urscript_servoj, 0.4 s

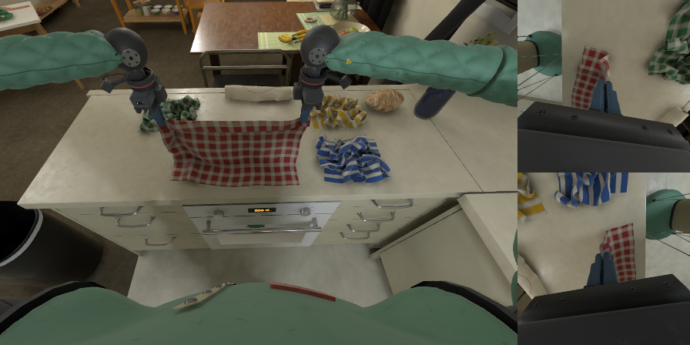R joints 84 47 -87 120 -94 91 -18, 648 -142 1133, 0 0 -100, -100 -3 0, 2. L joints 96 63 -102 123 89 -84 -29, 636 304 1132, -1 0 -100, 100 3 -1, 3. Torso joints 829. Base. Head 0 55. Camera 130 1 1579, 57 0 -82, 0 -100 0
servoj([1.4677, 0.8161, -1.5236, 2.1024, -1.6474, 1.5825, -0.3183]) # right
rq_move(249) # right
servoj([1.6783, 1.1024, -1.7755, 2.1390, 1.5563, -1.4597, -0.5108]) # left
rq_move(249) # left
set_torso([0.829])
set_base([0.000, 0.000, 0.0000])
set_head([-0.0016, 0.9590])

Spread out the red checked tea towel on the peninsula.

servoj([1.4340, 0.7870, -1.5395, 2.0154, -1.6923, 1.5516, -0.3751]) # right
rq_move(255) # right
servoj([1.6300, 1.0575, -1.7815, 2.0521, 1.5222, -1.4217, -0.5470]) # left
rq_move(255) # left
